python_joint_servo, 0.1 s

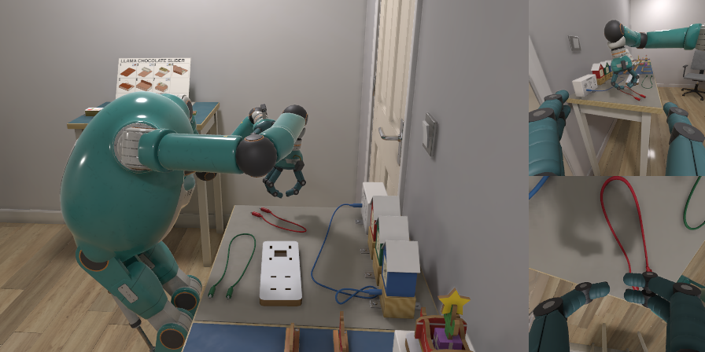R joints 109 54 -70 107 -78 99 51, 437 -107 56, -15 -9 -99, -88 -44 17, 16, tips 0 -17 130, 12 16 130, -12 16 130. L joints 30 29 31 126 -70 84 -137, 403 185 147, 25 -97 -7, -96 -24 -13, 126, tips 0 75 145, 12 -74 147, -12 -74 147. Torso joints 398. Base. Camera 430 -1385 623, -3 93 -37, 100 3 -2
right.servo_j([1.897, 0.942, -1.219, 1.864, -1.365, 1.731, 0.892])
right.gripper.move(0.016)
right.move_thumb(0.000, -0.017, 0.130)
right.move_index(0.012, 0.016, 0.130)
right.move_middle(-0.012, 0.016, 0.130)
left.servo_j([0.523, 0.498, 0.536, 2.199, -1.230, 1.468, -2.390])
left.gripper.move(0.126)
left.move_thumb(0.000, 0.075, 0.145)
left.move_index(0.012, -0.074, 0.147)
left.move_middle(-0.012, -0.074, 0.147)
torso.move(0.398)
base.move(0.000, 0.000, 0.000)

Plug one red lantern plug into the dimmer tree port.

right.servo_j([1.850, 0.964, -1.207, 2.024, -1.431, 1.690, 0.722])
right.move_index(0.012, 0.016, 0.131)
left.servo_j([0.521, 0.496, 0.534, 2.197, -1.232, 1.469, -2.393])
torso.move(0.400)
